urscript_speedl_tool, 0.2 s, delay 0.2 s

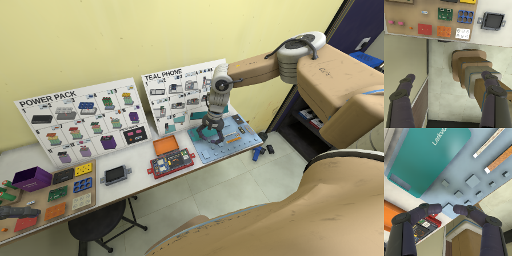R 77 569 398, -8 99 -15, 89 0 -46, 18, tips 0 -18 130, 0 17 130. L -422 383 34, 0 100 0, 86 0 51, 126, tips 0 75 146, 0 -74 147. Base. Head -30 50. Camera 619, 0 77 64, 100 0 0

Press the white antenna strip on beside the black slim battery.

speedl(in_tool([0.195, 0.063, -0.025, 0.28, -0.20, 1.01]), a=5) # right
rq_move(234) # right
set_thumb([0.000, -0.009, -0.002]) # right
set_index([0.000, -0.005, -0.004]) # right
speedl(in_tool([0.000, 0.000, 0.000, 0.00, 0.00, 0.00]), a=5) # left
rq_move(0) # left
set_thumb([0.000, 0.000, 0.000]) # left
set_index([0.000, 0.000, 0.000]) # left
set_base([0.000, 0.000, 0.00])
set_head([0.00, 0.00])
